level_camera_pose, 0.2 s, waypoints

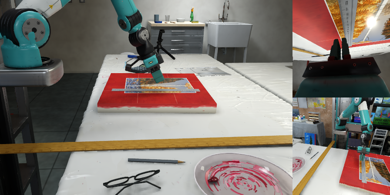R 56 291 1071, 44 90 1, -1 0 100, 8. Camera 389, 0 33 94, 100 -1 0
R514573518544590501499500600008

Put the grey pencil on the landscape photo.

R515572502544590500499500600012
